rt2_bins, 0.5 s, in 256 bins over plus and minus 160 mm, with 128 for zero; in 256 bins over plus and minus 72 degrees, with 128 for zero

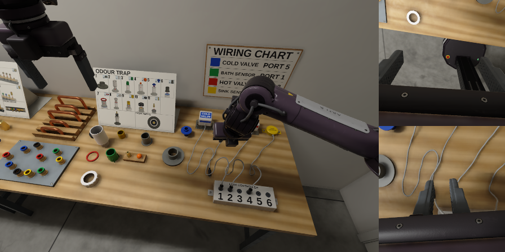R 533 -99 205, 39 4 -92, 5 -100 -2, 21. L 450 305 486, 0 0 -100, 0 -100 0, 110. Base. Camera 135 6 714, 67 4 -75, 7 -100 0

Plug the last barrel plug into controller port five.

0 136 157 62 125 163 126 205 128 129 128 128 128 128 0 128 128 128
